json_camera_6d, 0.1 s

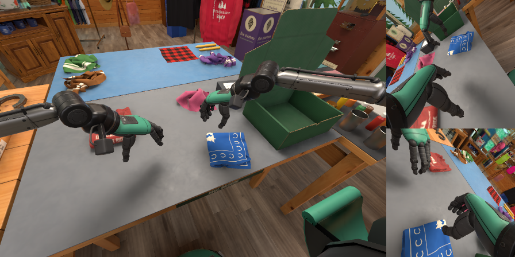R 68 -25 549, -4 70 72, -79 -46 40, 44, tips 15 17 124, 21 76 125, 4 76 125, -12 77 122, -28 79 110. L -147 62 487, -5 69 72, -79 41 -45, 96, tips 15 10 124, 21 -100 126, 4 -104 125, -12 -105 122, -28 -103 103. Base. Head -23 40. Camera 505, 5 -69 -72
{"right": {"position": [0.068, -0.025, 0.549], "rotation": [-0.606, 0.551, -0.574, -0.794, -0.459, 0.398], "gripper": 0.044, "thumb": [0.015, 0.017, 0.124], "index": [0.021, 0.076, 0.125], "middle": [0.004, 0.076, 0.125], "ring": [-0.012, 0.077, 0.122], "little": [-0.028, 0.079, 0.110]}, "left": {"position": [-0.147, 0.062, 0.487], "rotation": [0.608, 0.595, -0.526, -0.792, 0.414, -0.448], "gripper": 0.096, "thumb": [0.015, 0.010, 0.124], "index": [0.021, -0.100, 0.126], "middle": [0.004, -0.104, 0.125], "ring": [-0.012, -0.105, 0.122], "little": [-0.028, -0.103, 0.103]}, "base": [0.000, 0.000, 0.000], "head": [-0.399, 0.698]}

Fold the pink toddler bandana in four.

{"right": {"position": [0.061, -0.042, 0.567], "rotation": [-0.732, 0.467, -0.496, -0.680, -0.548, 0.487], "gripper": 0.044, "thumb": [0.015, 0.017, 0.124], "index": [0.021, 0.076, 0.125], "middle": [0.004, 0.077, 0.125], "ring": [-0.012, 0.077, 0.122], "little": [-0.027, 0.079, 0.110]}, "left": {"position": [-0.147, 0.062, 0.487], "rotation": [0.608, 0.594, -0.526, -0.792, 0.414, -0.448], "gripper": 0.096, "thumb": [0.015, 0.010, 0.123], "index": [0.021, -0.104, 0.124], "middle": [0.004, -0.104, 0.125], "ring": [-0.012, -0.104, 0.122], "little": [-0.028, -0.103, 0.103]}, "base": [0.000, 0.000, 0.000], "head": [-0.397, 0.699]}
